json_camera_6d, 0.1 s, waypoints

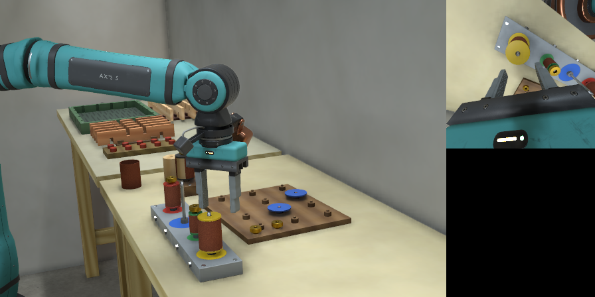R -8 106 1239, 5 97 23, -87 -7 49, 59. Camera 517, -5 -97 -24
{"arm": {"position": [-0.008, 0.106, 1.239], "rotation": [-0.496, 0.227, -0.838, -0.867, -0.074, 0.493], "gripper": 0.059}}

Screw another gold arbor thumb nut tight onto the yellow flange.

{"arm": {"position": [0.029, 0.113, 1.294], "rotation": [-0.392, 0.235, -0.889, -0.919, -0.047, 0.392], "gripper": 0.038}}
